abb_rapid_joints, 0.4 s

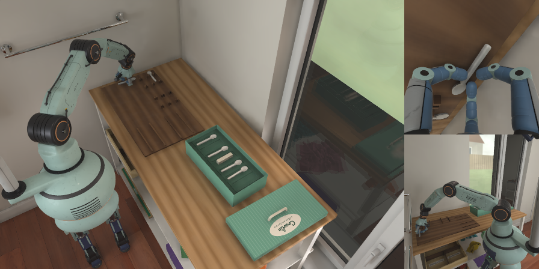R joints 48 60 65 34 40 -71, 492 -482 18, 36 0 -93, 93 -2 36, 17, tips 0 -16 132, 15 8 133, -14 8 133. Torso joints 281. Base. Camera -1107 -31 1274, 58 -35 -73, -52 -85 0
MoveAbsJ [48.1,60.4,65.0,33.7,40.0,-70.6], vmax, fine, tool0;
g_MoveTo 16.8;
Set_thumb [0.0,-15.8,132.0];
Set_index [14.7,8.3,132.8];
Set_middle [-14.2,8.2,132.6];
Set_torso [281.2];
Set_base [0.0,0.0,0.0];

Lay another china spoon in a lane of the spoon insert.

MoveAbsJ [48.2,60.7,64.9,34.0,39.8,-70.9], vmax, fine, tool0;
g_MoveTo 0.0;
Set_thumb [0.0,-14.3,132.3];
Set_index [6.6,3.8,132.4];
Set_middle [-7.6,4.6,132.9];
Set_base [-0.2,0.0,0.0];
